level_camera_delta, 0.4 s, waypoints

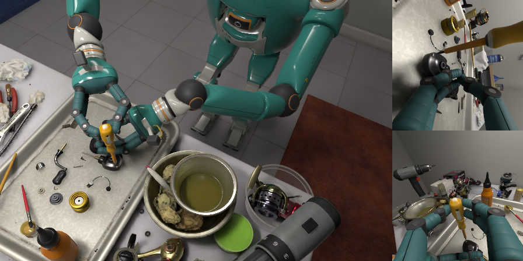R -130 473 330, 31 25 -92, -95 16 -27, 18, tips 0 -19 145, 12 14 146, -12 17 146. L -160 594 367, -84 39 -39, -47 -88 13, 0, tips 0 8 145, 12 -1 145, -12 -1 146. Camera 1375, 8 81 58, 100 -9 0

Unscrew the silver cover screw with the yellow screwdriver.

R502502500501529501485t500517493i500488495m500485494 L500504499500500500500t500498499i500498500m500500500
